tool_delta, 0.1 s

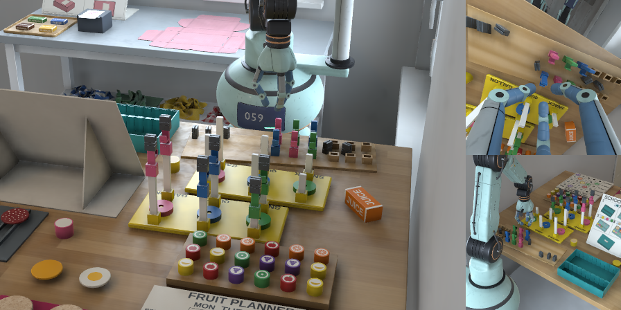R 116 711 1656, 0 100 -1, 95 0 -30, 30, tips 0 -23 147, 20 11 146, -20 12 146. Base. Camera 862, 1 46 89, 100 -1 0

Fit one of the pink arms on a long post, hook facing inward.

R541498517500501484501i500500500m500500499 B500500500
